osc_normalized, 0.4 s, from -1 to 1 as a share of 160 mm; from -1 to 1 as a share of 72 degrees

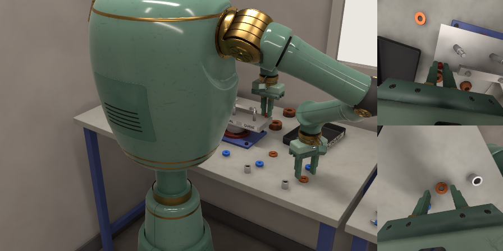R 300 -314 31, 0 0 -100, -87 49 0, 48. L 472 -77 113, 0 0 -100, 0 100 0, 13. Base. Camera -816 -722 798, 70 55 -46, 61 -79 -3

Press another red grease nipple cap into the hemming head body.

[-0.013, 0.006, -0.092, 0.000, 0.000, 0.000, 0.12, 0.000, 0.000, 0.000, 0.000, 0.000, 0.000, 1.00, 0.000, 0.000, 0.000]
